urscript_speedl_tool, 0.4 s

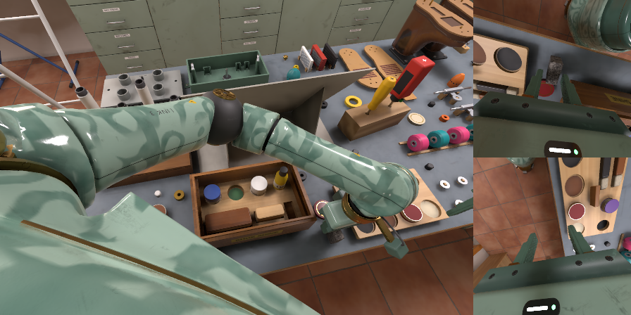R 450 445 120, 0 100 0, -23 0 97, 61. L 229 534 153, -1 100 0, -97 -1 -24, 36. Base. Head 32 57. Camera 574, 0 84 54, 100 0 0

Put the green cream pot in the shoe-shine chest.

speedl(in_tool([0.000, 0.000, 0.000, 0.00, 0.00, 0.00]), a=5) # right
rq_move(114) # right
speedl(in_tool([-0.004, 0.002, -0.130, 0.00, 0.00, 0.00]), a=5) # left
rq_move(172) # left
set_base([0.000, 0.000, 0.000])
set_head([0.00, 0.00])
